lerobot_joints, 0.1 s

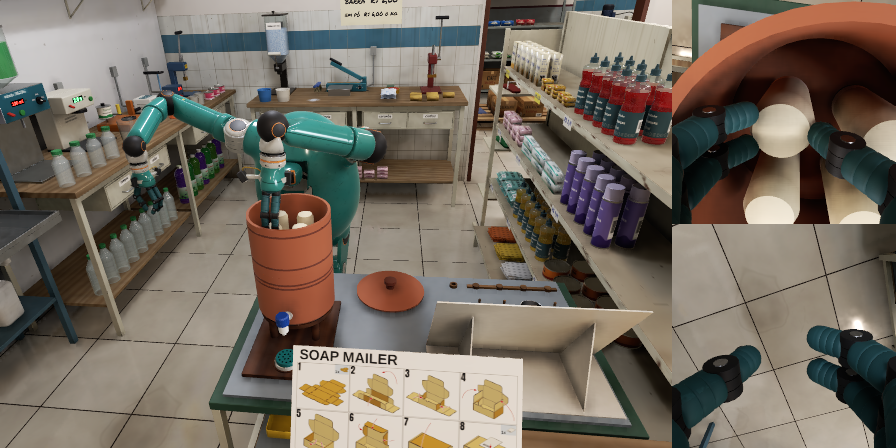R joints 78 116 -79 119 104 -73 -69, 307 -474 980, 0 0 -100, 2 100 0, 28, tips 0 -23 145, 12 22 146, -12 22 147. L joints 106 53 -64 65 -83 104 -122, 572 203 1162, 10 -6 -99, -94 -33 -8, 29, tips 0 23 145, 12 -24 146, -12 -23 146. Torso joints 479. Base. Camera 1400 719 1666, -81 -34 -47, -37 93 -4
{"right_j1.pos": 77.5, "right_j2.pos": 116.1, "right_j3.pos": -79.1, "right_j4.pos": 119.4, "right_j5.pos": 103.9, "right_j6.pos": -73.5, "right_j7.pos": -69.0, "right_grip.pos": 22, "right_thumb_x.pos": 0.0, "right_thumb_y.pos": -23.0, "right_thumb_z.pos": 145.1, "right_index_x.pos": 11.5, "right_index_y.pos": 22.1, "right_index_z.pos": 146.4, "right_middle_x.pos": -11.5, "right_middle_y.pos": 21.9, "right_middle_z.pos": 146.7, "left_j1.pos": 106.3, "left_j2.pos": 52.8, "left_j3.pos": -63.9, "left_j4.pos": 65.5, "left_j5.pos": -83.1, "left_j6.pos": 103.7, "left_j7.pos": -122.4, "left_grip.pos": 23, "left_thumb_x.pos": 0.0, "left_thumb_y.pos": 23.2, "left_thumb_z.pos": 144.7, "left_index_x.pos": 11.5, "left_index_y.pos": -23.5, "left_index_z.pos": 146.3, "left_middle_x.pos": -11.5, "left_middle_y.pos": -23.2, "left_middle_z.pos": 146.3, "t1.pos": 478.8, "forward.pos": 0.0, "left.pos": 0.0, "turn_left.pos": 0.0}

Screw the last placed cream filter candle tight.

{"right_j1.pos": 77.6, "right_j2.pos": 116.0, "right_j3.pos": -79.1, "right_j4.pos": 119.3, "right_j5.pos": 104.0, "right_j6.pos": -73.6, "right_j7.pos": -69.0, "right_grip.pos": 22, "right_thumb_x.pos": 0.0, "right_thumb_y.pos": -23.2, "right_thumb_z.pos": 145.0, "right_index_x.pos": 11.5, "right_index_y.pos": 22.2, "right_index_z.pos": 146.4, "right_middle_x.pos": -11.5, "right_middle_y.pos": 22.3, "right_middle_z.pos": 146.7, "left_j1.pos": 105.6, "left_j2.pos": 52.6, "left_j3.pos": -63.0, "left_j4.pos": 65.5, "left_j5.pos": -83.9, "left_j6.pos": 103.7, "left_j7.pos": -148.3, "left_grip.pos": 11, "left_thumb_x.pos": 0.0, "left_thumb_y.pos": 17.4, "left_thumb_z.pos": 143.5, "left_index_x.pos": 11.5, "left_index_y.pos": -19.4, "left_index_z.pos": 145.3, "left_middle_x.pos": -11.5, "left_middle_y.pos": -17.9, "left_middle_z.pos": 145.0, "t1.pos": 478.5, "forward.pos": 0.1, "left.pos": -0.1, "turn_left.pos": 0.0}
